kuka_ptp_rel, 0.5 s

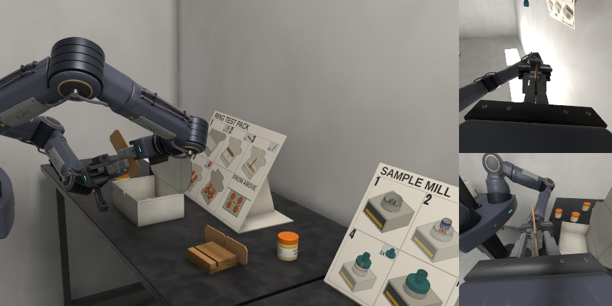R joints 45 50 36 83 13 87 -122, 438 -197 250, -32 88 -34, 94 34 0, 35. L joints 27 106 49 99 85 44 -26, 433 -183 216, 31 -85 42, 94 35 2, 2. Torso joints 572. Base. Camera -20 -1374 587, 52 81 -26, 84 -54 2

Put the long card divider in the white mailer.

R: PTP_REL {A1 -2.27, A2 0.11, A3 -3.57, A4 -11.38, A5 -6.68, A6 3.76, A7 2.23}
L: PTP_REL {A1 0.44, A2 -2.70, A3 -0.78, A4 0.92, A5 -0.75, A6 -1.19, A7 1.21}
L: GRIP(0.0)
